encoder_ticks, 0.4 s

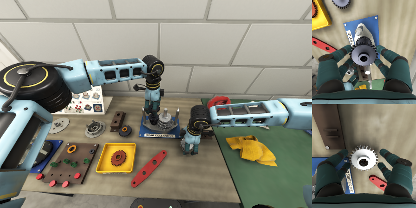R joints 104 52 -121 128 -96 69 80, 361 -170 47, 0 0 -100, -100 8 0, 70, tips 19 -43 131, 19 43 131, -19 43 131, -19 -43 131. L joints 107 9 -105 75 -71 83 46, 503 -5 172, 0 0 -100, 96 -28 0, 52, tips 19 34 130, 19 -34 131, -19 -34 131, -19 34 131. Torso joints 720. Base. Head -2 45. Camera 136 -4 563, 71 -3 -70, -4 -100 0
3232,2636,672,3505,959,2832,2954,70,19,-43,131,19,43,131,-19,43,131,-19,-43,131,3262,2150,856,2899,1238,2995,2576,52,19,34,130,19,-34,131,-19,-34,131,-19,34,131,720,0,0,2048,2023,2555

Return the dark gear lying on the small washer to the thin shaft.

3232,2636,672,3505,958,2832,2955,70,19,-43,131,19,43,131,-19,43,131,-19,-44,131,3229,2148,830,2905,1219,2953,2651,37,19,23,129,19,-17,128,-19,-18,128,-19,17,128,720,0,0,2048,2024,2555
